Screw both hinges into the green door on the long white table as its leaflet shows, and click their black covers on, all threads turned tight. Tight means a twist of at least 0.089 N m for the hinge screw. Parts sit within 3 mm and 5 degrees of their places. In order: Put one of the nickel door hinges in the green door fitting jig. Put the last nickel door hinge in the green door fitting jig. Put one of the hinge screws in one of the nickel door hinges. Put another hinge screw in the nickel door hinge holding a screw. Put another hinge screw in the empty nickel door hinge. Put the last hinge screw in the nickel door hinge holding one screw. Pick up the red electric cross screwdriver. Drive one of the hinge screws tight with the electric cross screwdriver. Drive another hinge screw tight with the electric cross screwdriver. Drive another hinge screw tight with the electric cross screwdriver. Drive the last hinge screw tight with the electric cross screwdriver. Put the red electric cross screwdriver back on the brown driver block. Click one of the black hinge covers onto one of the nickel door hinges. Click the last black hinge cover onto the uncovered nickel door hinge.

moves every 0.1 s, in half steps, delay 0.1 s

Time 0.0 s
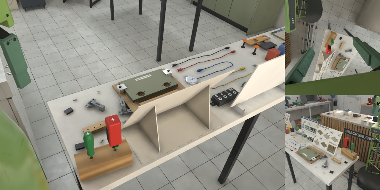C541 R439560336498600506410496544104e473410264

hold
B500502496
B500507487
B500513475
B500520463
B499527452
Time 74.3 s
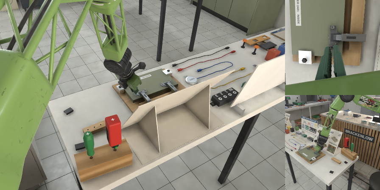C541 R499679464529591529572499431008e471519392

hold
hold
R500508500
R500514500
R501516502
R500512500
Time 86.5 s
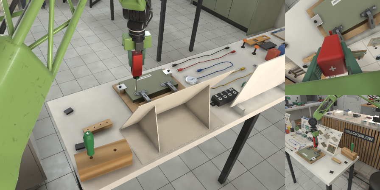C541 R498642464501600500596499527042e477501382

hold
hold
R499512498
hold
R500512500
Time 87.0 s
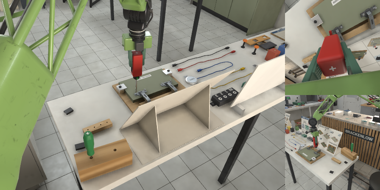C541 R498643464500600500596500527042e478501382

hold
hold
R499512498
hold
hold
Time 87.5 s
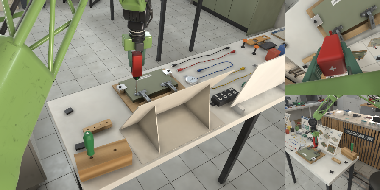C541 R498643464500600500596500527042e478501382

R500512500
hold
hold
hold
hold
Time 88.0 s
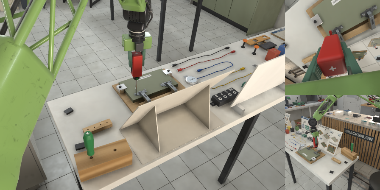C541 R498643464500600500596500527042e478501382

hold
hold
hold
hold
hold
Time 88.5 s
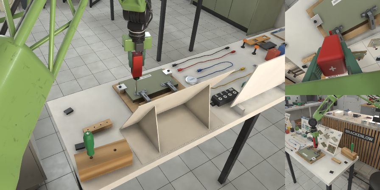C541 R498643464500600500596500528042e478501382

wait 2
R499506498
R499500498
R502488499
R504472501
R520450511
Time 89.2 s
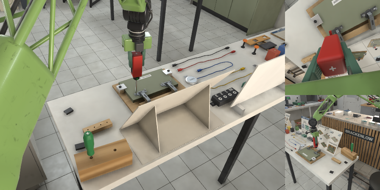C541 R498643464500600500596500529042e478501382

R537432520
R549448525
R544500527
R529522519
R510516505
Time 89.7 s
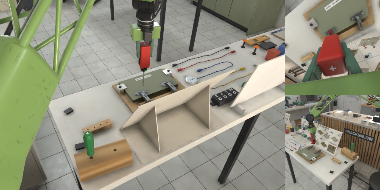C541 R507635469500600499596500527042e482502381

R500508500
hold
hold
hold
R500506500
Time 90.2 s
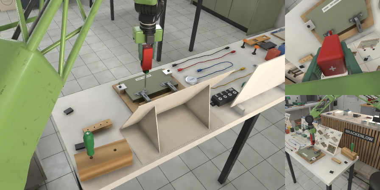C541 R509638470501600500596500527042e483504382

R500512500
R500514500
R500512500
R500512500
R500512500
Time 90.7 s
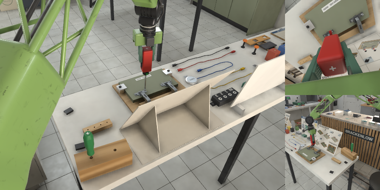C541 R509641470501600500596500527042e483506383

R500510500
hold
hold
R499510498
hold
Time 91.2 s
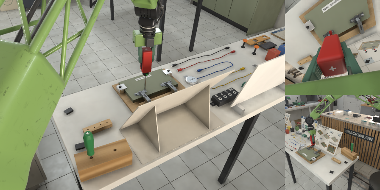C541 R509642470500600500596500527042e483507383

hold
R502510499
hold
R500512500
hold
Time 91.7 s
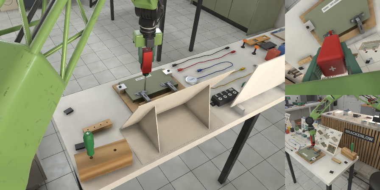C541 R509642470500600500596500527042e484507383

hold
hold
R501512498
hold
hold
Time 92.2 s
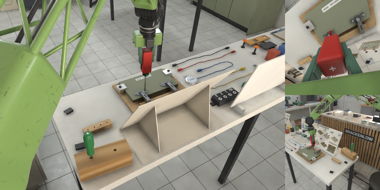C541 R509642470500600500596500527042e484507384

R500512500
hold
hold
hold
hold
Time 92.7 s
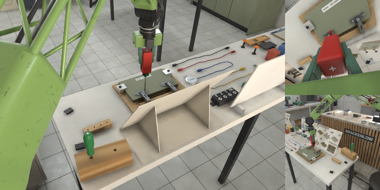C541 R509643470500600500596500527042e484507384

R502512499
hold
hold
R499512498
hold
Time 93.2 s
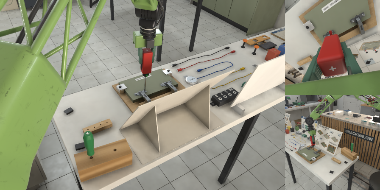C541 R509643470500600500596500527042e484508384

hold
hold
hold
hold
R500510500
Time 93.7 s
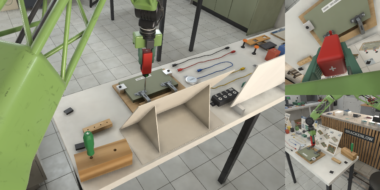C541 R509643470500600500596500527042e484508384

hold
hold
hold
hold
hold
hold
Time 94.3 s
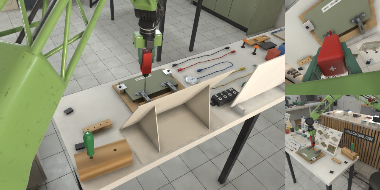C541 R508643470500600500596500527042e484508384

hold
hold
hold
hold
hold
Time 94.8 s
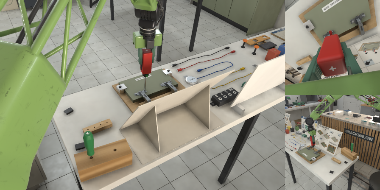C541 R509643470500600500596500529042e484508384

hold
R501506498
R501500498
R502484499
R504468501
R522454512
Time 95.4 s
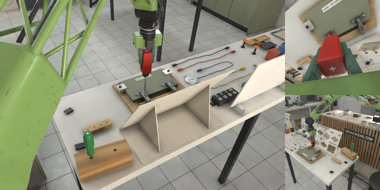C541 R509643470500600500596500529042e484507384

R545442526
R565456537
R572492543
R573502541
R564498533
